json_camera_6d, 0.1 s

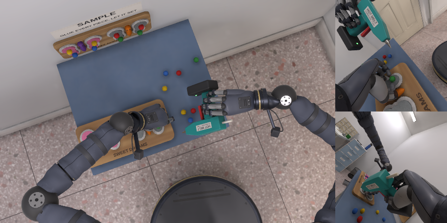R 130 -8 1234, -72 3 69, -69 13 -72, 22, tips 16 27 125, 20 64 125, 4 63 125, -13 61 122, -28 59 108. L -32 45 1371, 0 14 99, -94 33 -4, 14, tips 17 -26 107, 17 -66 108, 7 -43 70, -10 -40 62, -22 -39 56. Base. Camera 2164, 0 -14 -99
{"right": {"position": [0.130, -0.008, 1.234], "rotation": [0.110, 0.991, 0.075, -0.686, 0.130, -0.716], "gripper": 0.022, "thumb": [0.016, 0.027, 0.125], "index": [0.020, 0.064, 0.125], "middle": [0.004, 0.063, 0.125], "ring": [-0.013, 0.061, 0.122], "little": [-0.028, 0.059, 0.108]}, "left": {"position": [-0.032, 0.045, 1.371], "rotation": [0.330, 0.934, -0.137, -0.944, 0.327, -0.044], "gripper": 0.014, "thumb": [0.017, -0.026, 0.107], "index": [0.017, -0.066, 0.108], "middle": [0.007, -0.043, 0.070], "ring": [-0.010, -0.040, 0.062], "little": [-0.022, -0.039, 0.056]}, "base": [0.000, 0.000, 0.000]}

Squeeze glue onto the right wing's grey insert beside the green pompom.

{"right": {"position": [0.120, -0.021, 1.235], "rotation": [0.118, 0.990, 0.075, -0.684, 0.136, -0.717], "gripper": 0.007, "thumb": [0.014, 0.060, 0.112], "index": [0.020, 0.048, 0.119], "middle": [0.004, 0.055, 0.121], "ring": [-0.012, 0.057, 0.120], "little": [-0.028, 0.058, 0.108]}, "left": {"position": [-0.032, 0.043, 1.361], "rotation": [0.330, 0.934, -0.136, -0.944, 0.327, -0.044], "gripper": 0.012, "thumb": [0.017, -0.028, 0.107], "index": [0.017, -0.067, 0.108], "middle": [0.006, -0.043, 0.074], "ring": [-0.010, -0.041, 0.065], "little": [-0.021, -0.039, 0.059]}, "base": [0.000, 0.000, 0.000]}
